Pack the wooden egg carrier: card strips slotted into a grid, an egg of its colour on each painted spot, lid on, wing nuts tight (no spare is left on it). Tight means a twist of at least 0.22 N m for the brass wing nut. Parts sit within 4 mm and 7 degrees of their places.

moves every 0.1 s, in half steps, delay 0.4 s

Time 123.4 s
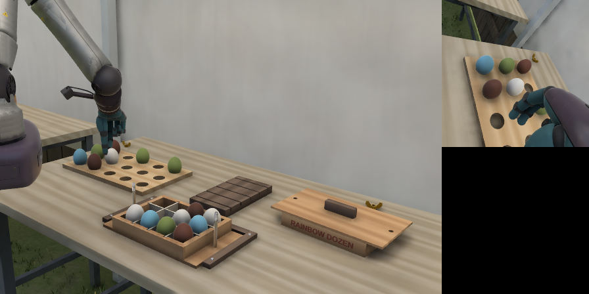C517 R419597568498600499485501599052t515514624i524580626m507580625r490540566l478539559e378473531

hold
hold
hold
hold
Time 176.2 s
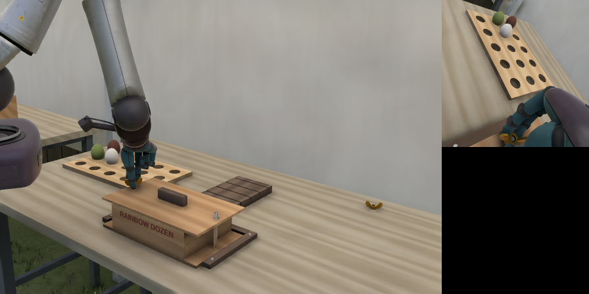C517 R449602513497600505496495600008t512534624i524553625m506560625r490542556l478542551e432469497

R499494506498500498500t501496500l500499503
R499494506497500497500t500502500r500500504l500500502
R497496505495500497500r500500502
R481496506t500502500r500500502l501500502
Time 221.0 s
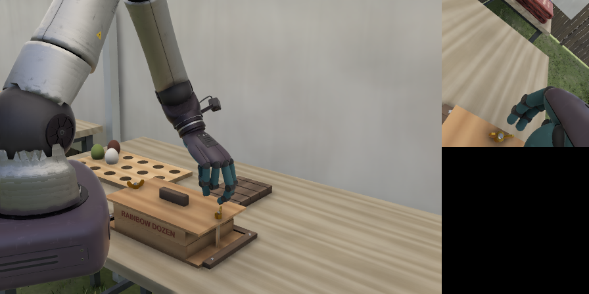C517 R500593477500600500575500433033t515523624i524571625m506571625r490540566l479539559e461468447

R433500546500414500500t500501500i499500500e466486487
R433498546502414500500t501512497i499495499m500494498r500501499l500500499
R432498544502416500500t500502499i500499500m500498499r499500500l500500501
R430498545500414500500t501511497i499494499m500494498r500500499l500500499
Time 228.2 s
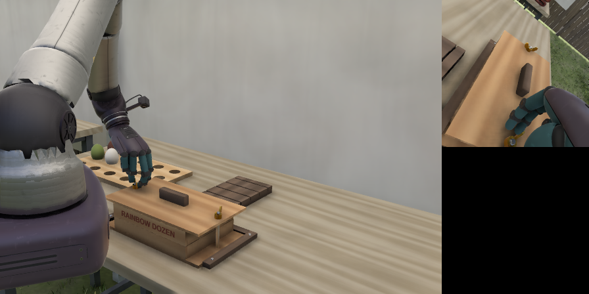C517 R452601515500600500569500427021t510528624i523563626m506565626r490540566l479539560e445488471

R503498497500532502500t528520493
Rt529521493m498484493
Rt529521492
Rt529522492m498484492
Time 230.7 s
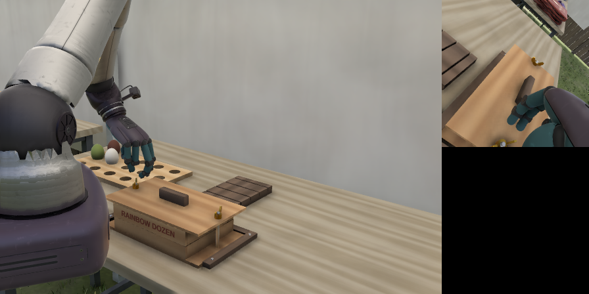C517 R452595515500600500583500444033t520523624i523571626m506571625r490540566l479539560e452484467

R498434484500442500500i500511500
R497416480502424500500
R497404478502412500500
R497404476500410500500e495414386
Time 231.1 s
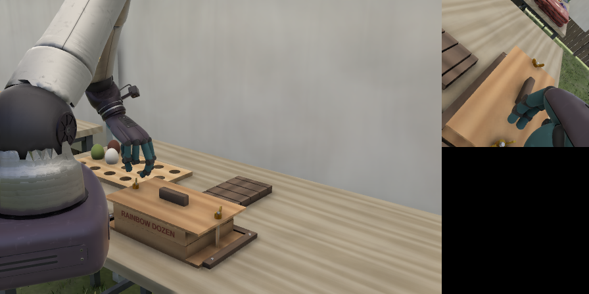C517 R452594515500600500584500445038t515521625i523573626m506573625r490540566l479539560e452484467

R497420480500424498500
R496442484500442498500
R498466490500466498500
R499484496500484500500
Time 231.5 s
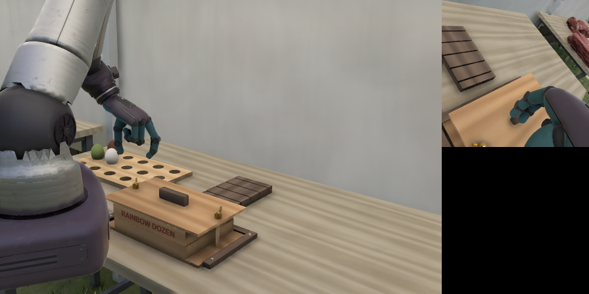C517 R452580512500600500599501489060t515510625i523584626m506584625r490540566l479539560e452471454

R500494498
hold
hold
hold
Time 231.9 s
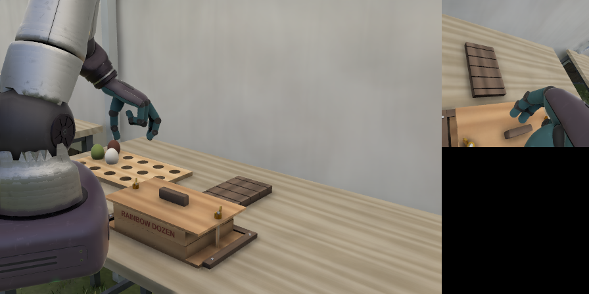C517 R451570510501600500598500521060t515509625i523584626m506584625r490540566l479539560e451462440

hold
hold
hold
hold
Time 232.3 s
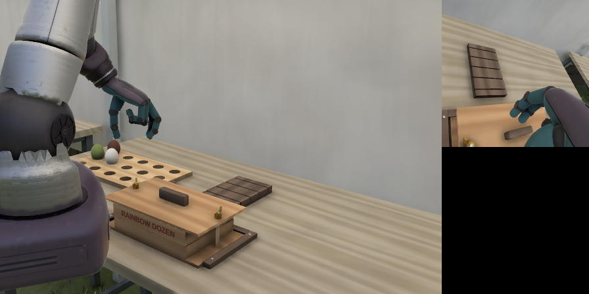C517 R451570510500600500598500522060t515509625i523584626m506584625r490540566l479539560e451461439

hold
hold
hold
hold
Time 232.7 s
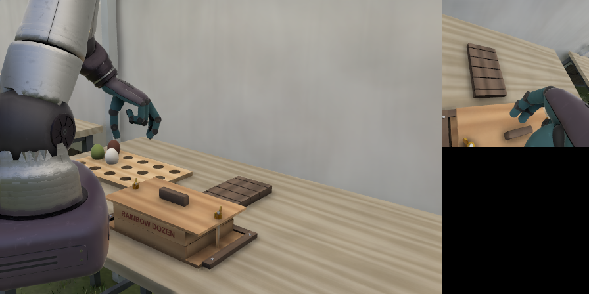C517 R451570510500600500598500522060t515509625i523584626m506584625r490540566l479539560e451461439

done
